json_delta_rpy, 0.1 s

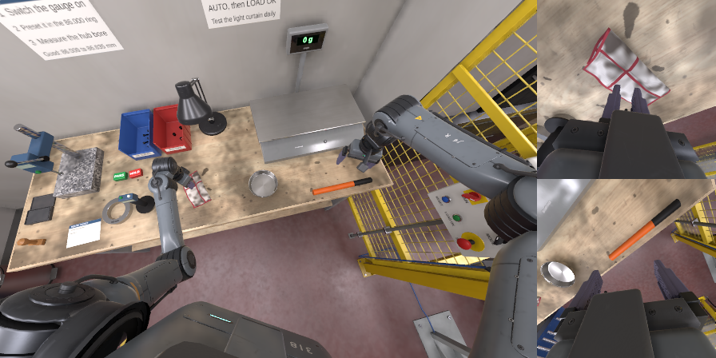R 604 -216 268, 0 0 -100, 0 -100 0, 94. L 387 470 74, 1 -3 -100, -20 -98 2, 23. Base. Camera 214 15 902, 35 10 -93, 27 -96 0

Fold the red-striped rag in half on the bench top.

{"left": {"position": {"x": -3.3, "y": 4.2, "z": -3.7}, "rotation": {"roll": -0.3, "pitch": -0.2, "yaw": 7.2}}}
